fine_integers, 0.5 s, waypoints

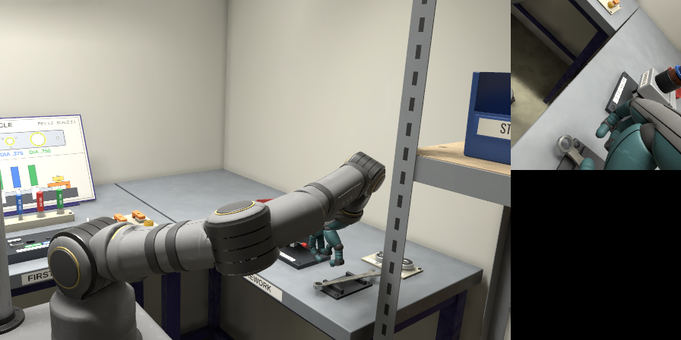R 496 -94 60, -2 -21 -98, 12 97 -21, 17, tips 13 19 91, 14 60 91, 6 37 62. Base. Camera -156 -685 466, 60 77 -24, 80 -60 4
49566,-9421,5987,-1904,-31068,3341,1680,1339,1887,9080,1411,5981,9132,558,3672,6194,0,0,0

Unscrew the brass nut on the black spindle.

50502,-6980,7659,-6864,-30394,2973,828,1459,2677,8853,1496,5278,8899,559,3658,6141,-6,-6,-3
